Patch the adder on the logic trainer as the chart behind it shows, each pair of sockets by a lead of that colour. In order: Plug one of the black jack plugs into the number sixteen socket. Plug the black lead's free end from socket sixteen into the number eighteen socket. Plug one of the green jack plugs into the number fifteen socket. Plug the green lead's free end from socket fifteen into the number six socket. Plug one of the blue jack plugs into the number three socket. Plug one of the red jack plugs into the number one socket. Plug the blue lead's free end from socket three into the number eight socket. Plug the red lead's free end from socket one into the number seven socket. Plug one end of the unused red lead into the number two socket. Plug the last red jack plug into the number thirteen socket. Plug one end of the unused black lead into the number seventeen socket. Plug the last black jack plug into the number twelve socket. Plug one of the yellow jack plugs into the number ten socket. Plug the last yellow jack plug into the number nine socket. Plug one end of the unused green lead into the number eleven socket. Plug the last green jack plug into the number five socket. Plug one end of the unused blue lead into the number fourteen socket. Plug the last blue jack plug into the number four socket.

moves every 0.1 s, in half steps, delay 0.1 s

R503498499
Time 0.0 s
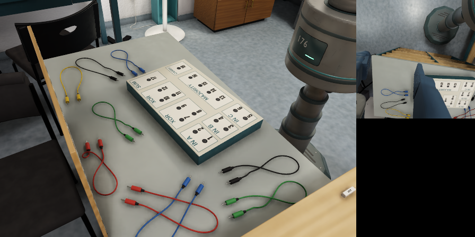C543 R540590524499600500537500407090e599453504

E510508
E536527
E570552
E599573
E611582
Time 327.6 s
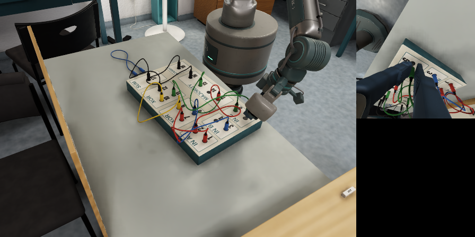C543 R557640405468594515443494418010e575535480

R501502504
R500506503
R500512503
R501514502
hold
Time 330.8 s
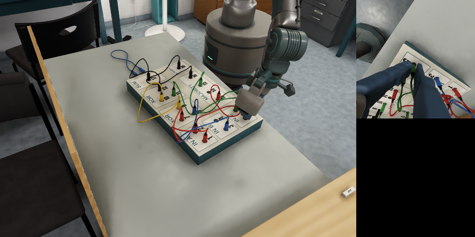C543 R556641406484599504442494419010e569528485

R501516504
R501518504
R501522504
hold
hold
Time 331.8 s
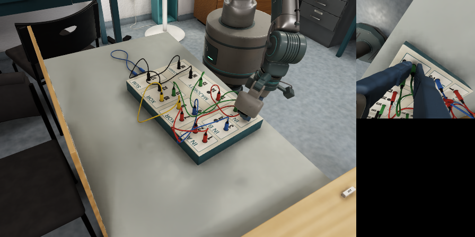C543 R556643406484599505442494419010e569529485

hold
hold
hold
R501490504
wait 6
R501494502501500502510
R500496500501500502509
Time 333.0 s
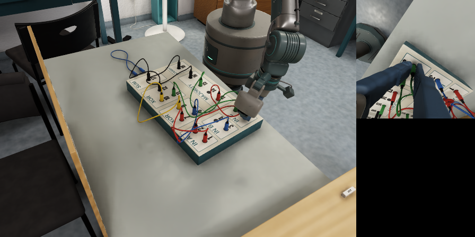C543 R555643407484599504442494419010e569528485

R500494500
R500488500
R504466499
R509438499
R507404503498500497500
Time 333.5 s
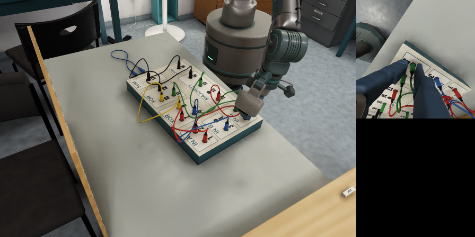C543 R555641406483598505442494419019e569528485

R495384511495502494500
R471384531491504491500
R449402552489506488500
R427432569488508487500
R413460581486508485500
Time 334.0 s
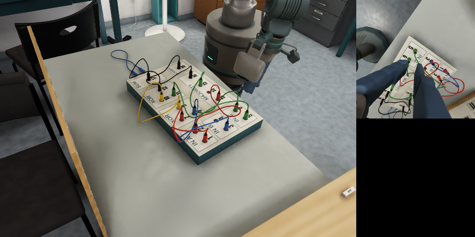C543 R553618409488599501441493420019e566514499

R406484588488506484500
R406494591489506486500
R407498589489508486500
R407498588488508486500
R405496589488506486500
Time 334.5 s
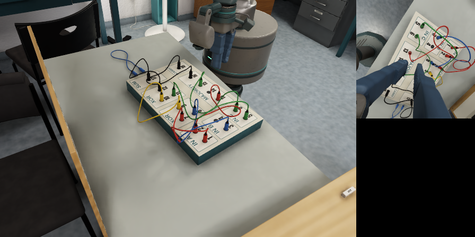C543 R528611431501599489434492425019e555502519

R405498589490506485500
R406498590489506485500
R406498589489506485500
R405496589489506486500
R406496590490508484500
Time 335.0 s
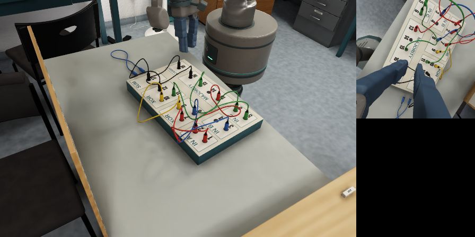C543 R504611453514597478429494429019e545499532

R405498588490508484500
R406498587490506485500
R406498587490506485500
R407498586492506485500
R420502574492504488500
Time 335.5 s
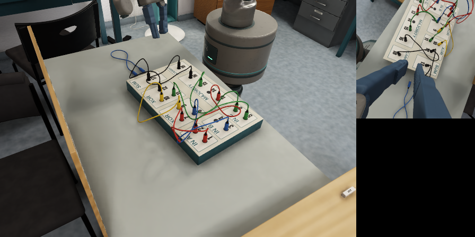C543 R480611475525591467425497434019e532501540

R439508558495504490500
R465514535
R483516517
R498512506
R502504501
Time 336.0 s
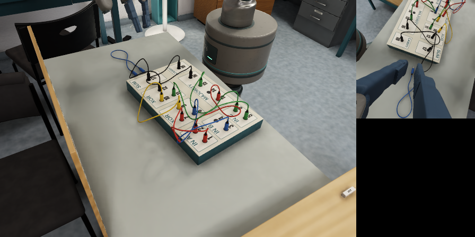C543 R466613488531588463423500436019e520506543

hold
hold
hold
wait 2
R503500500
hold
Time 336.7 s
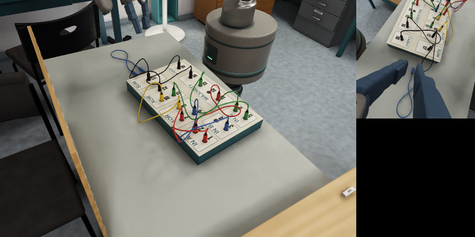C543 R466614488531588463423500436019e520506543

hold
hold
R495506496500500500497
R488518490497500497500
R480532483488498493500
R477538481476498485500
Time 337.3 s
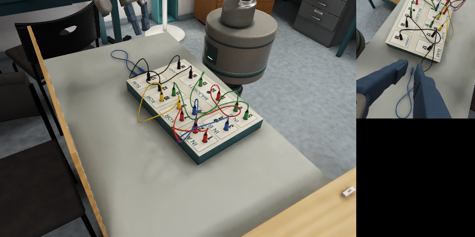C543 R465616487531588463423500436019e518508542

R481542479464498478500
R483544480457498474500
R487546481453498472500
R492548485450498471500
R495552487451498470500
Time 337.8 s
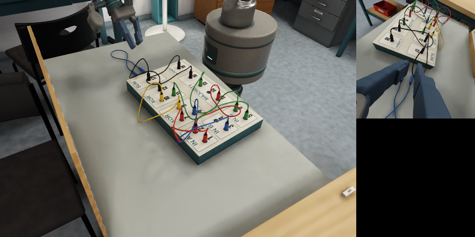C543 R459627482547566441424496435016e499523542

R496556490453500473500
R495560491470500481500
R495560494485500491500
R499546496496500498500
R500530497
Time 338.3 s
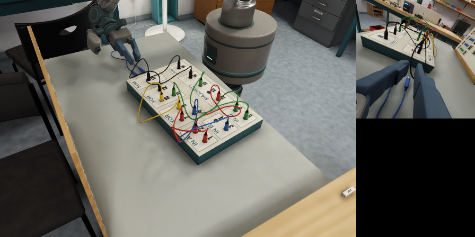C543 R458642479557536426424490436016e482547543

R502512499
hold
hold
hold
hold
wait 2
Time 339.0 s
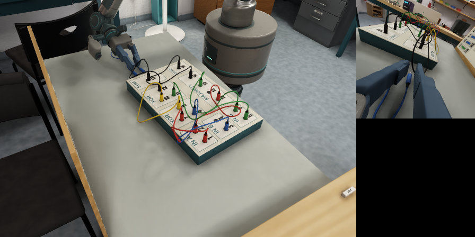C543 R457646479557535426423490437016e481551542

R493500507
R488506514
R484514516
R489520513
R500524500
R511524487
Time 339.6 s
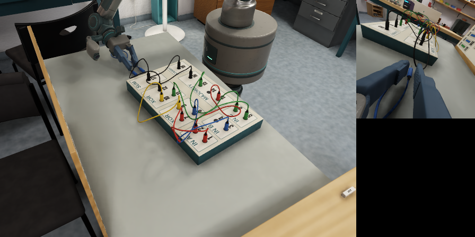C543 R455649481557535426423490437016e479554544

R517520483
R514512488
hold
hold
R504504495498500501484
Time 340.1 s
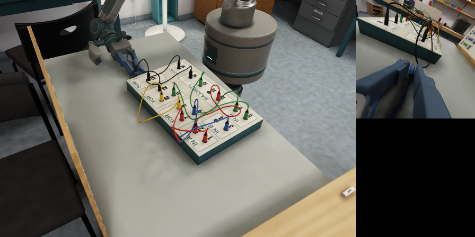C543 R456653479557535426423490436016e479557542

hold
hold
R504502495
R505502497
R505496497
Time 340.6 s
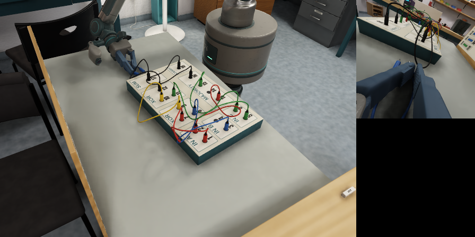C543 R456653479557535426424489436003e479557542

R502488499
R499478503
R492464513
R488456521
R486460519
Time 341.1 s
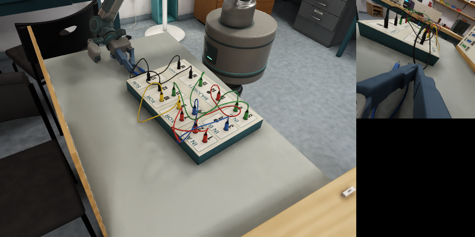C543 R456649480557535426424489437000e479554543

R492476510
R499492503
hold
R503498501500500500518
R503498498500496500500
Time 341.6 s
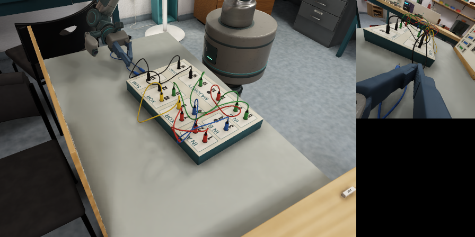C543 R454645482557535426424489436000e480551545

R508502497500488500500
R513506494500480500500
R516508492500474500500
R515504491500476500500
R512504493503484501500
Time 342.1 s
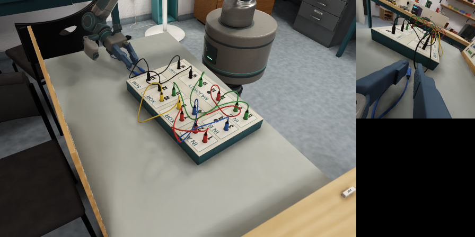C543 R456646481567535434433489426018e479556542

R505500497501492502500
R504498500
hold
hold
hold
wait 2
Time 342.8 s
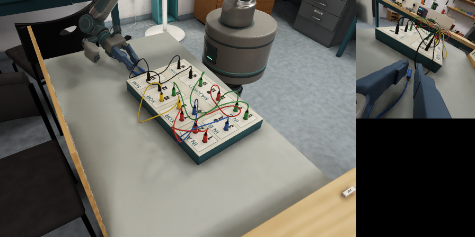C543 R457646480570536438438489423018e479558539

R504504498
R505512498
R510518493
R514518492499500498500
R515518489
R514518492
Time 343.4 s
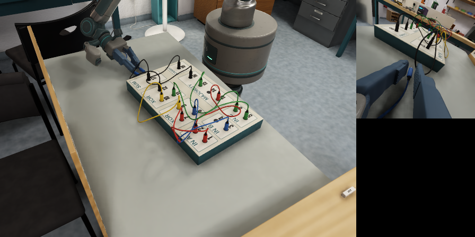C543 R458650479570536438438489423018e478560538

R508514494
R505510498
hold
R503504501
hold
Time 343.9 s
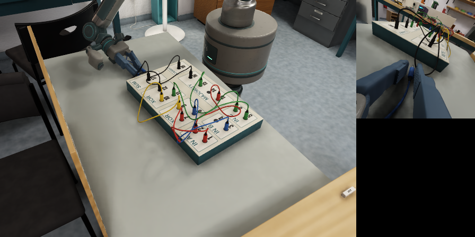C543 R460653478571535438438490423017e478562537

hold
R502504499501500502482
hold
hold
hold
hold
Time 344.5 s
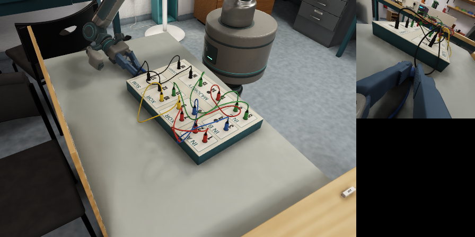C543 R460653478571535439438490422010e478562537

hold
R500500500
R500496500
R500488500
R502476499
R499464503
R491454509
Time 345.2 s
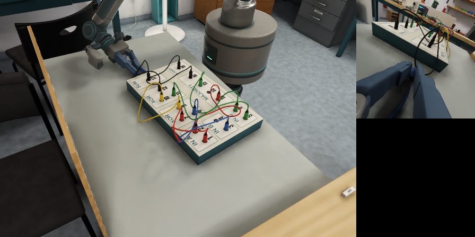C543 R460651478570536438438490423010e479560537

R483454516
R479462521
R483474516
hold
hold
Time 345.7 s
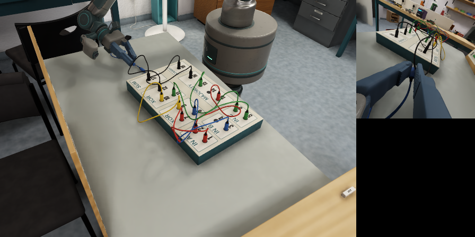C543 R456642481570536438438489423010e479556540

hold
hold
hold
hold
R500482500
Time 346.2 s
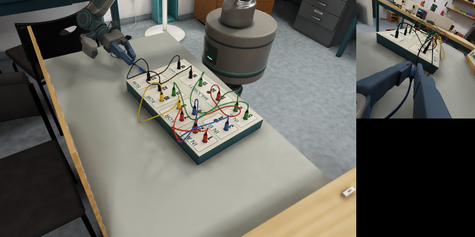C543 R456642481570536438438489423010e479556540

R503462501
R503434503506502504500
R510416507513502509500
R534408519528500522500
R566416535542500532500
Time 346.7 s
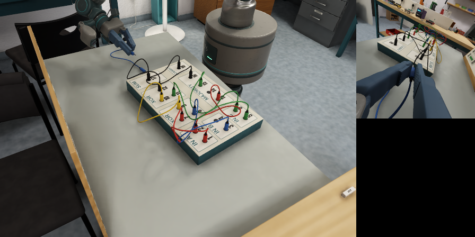C543 R456629482568542440437491423010e484546541

R597440551548502536500
R613470560546504534500
R618494565542506531500
R620502567539506528500
R622504566537506524500
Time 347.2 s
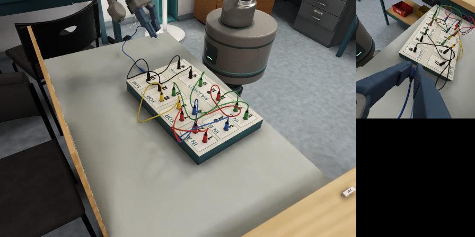C543 R481619495549577459434502425010e514509545

R622502564535508523500
R625502554531508520500
R628500538529508519500
R622500496526510516500
R611500455523510516500
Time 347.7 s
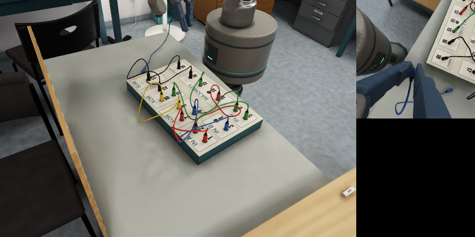C543 R512620508530593479427509432010e548493553

R592500418522510517500
R577500398520512517500
R569498386519512515500
R566498382519512515500
R556498377518512516500
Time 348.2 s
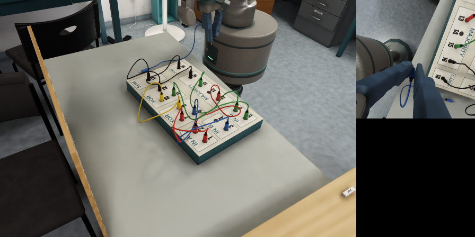C543 R533620485515599496420510441010e560491549

R545498375517512517500
R516498370518512520500
R487498370522512521500
R458502375523512524500
R442510386524510526500
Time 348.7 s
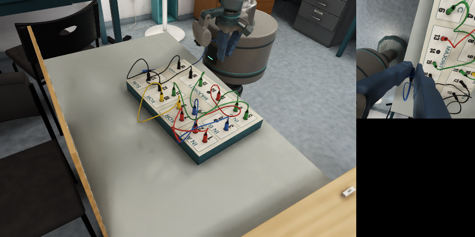C543 R538620454499599514413506451010e560499523

R445534414523510529500
R459560442522508527500
R479572471515504519500
R492568489506500510500
R497548501
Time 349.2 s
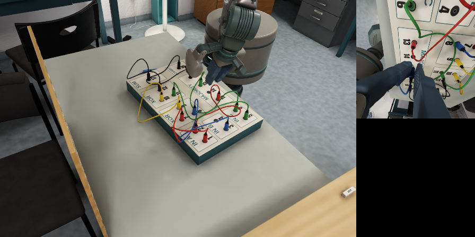C543 R528633437482593532410497457010e557519495

R500530504
R501512503
R501504503
hold
hold
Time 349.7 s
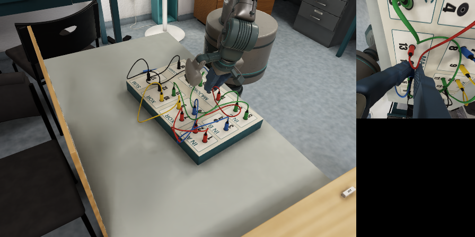C543 R528639437481593531410496457010e556522492

hold
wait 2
R503498503
R505500504
R506502507
R506504507
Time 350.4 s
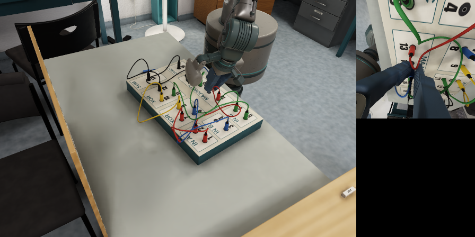C543 R528639437481593531410496457010e556522492

hold
R505500504
R503502503
R503506503
R501512503
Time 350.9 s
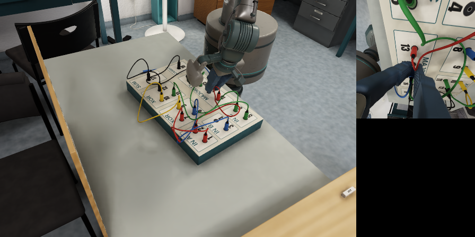C543 R529640438481593531410496457010e557522492

R501514503
R501510503
hold
hold
hold
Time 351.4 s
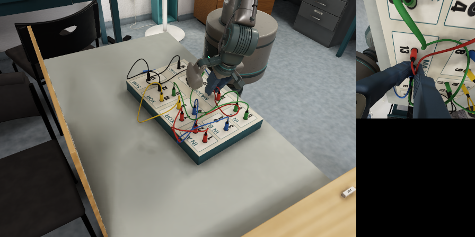C543 R529643438481593532410496457010e556523491

R500498500500500500510
R498496499500500500506
hold
R498496504496500500500
R498492508479500493500
R499490513463500485500
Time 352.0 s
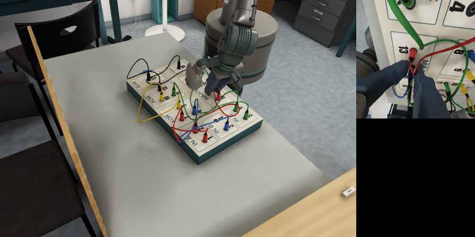C543 R528643438481593531410496457016e556523491

R498488514461500484500
R501494512470500488484
hold
R503498503495500497500
hold
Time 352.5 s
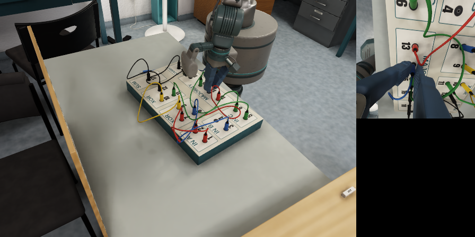C543 R528641440490599507409494458010e554513503

hold
hold
R503500503
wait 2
R502498501510500502500
R500498500515500505500
R501498498513500506500
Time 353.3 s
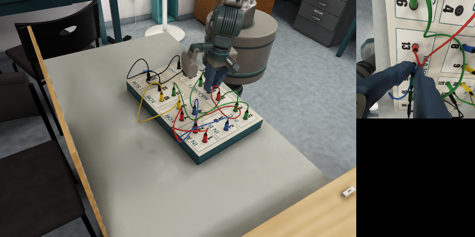C543 R528641440489599511409495458010e554513502

R502502501
R502508501
R501512503500500500500
R501518503
R501520503
